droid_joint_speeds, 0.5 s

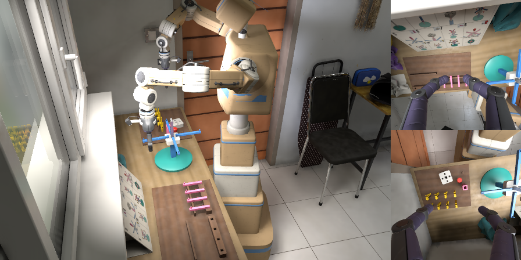R joints 116 17 -115 96 -70 22 70, 407 -178 351, 0 0 -100, -12 99 0, 90, tips 0 -53 146, 0 53 147. L joints 122 49 -128 92 -76 20 -130, 407 419 350, 1 0 -100, 21 -98 0, 27, tips 0 22 146, 0 -22 147. Torso joints 598. Base. Camera 172 1505 1177, 4 -82 -57, -100 -4 -1

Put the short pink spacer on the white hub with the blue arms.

[0.00, 0.01, 0.00, 0.01, 0.00, 0.00, 0.00, 0.28, 0.000, 0.000, 0.000, 0.000, 0.000, 0.000, 0.00, 0.00, 0.00, 0.01, 0.00, 0.00, 0.01, 0.78, 0.000, 0.000, 0.000, 0.000, 0.000, 0.000, 0.000, 0.010, 0.006, 0.170]
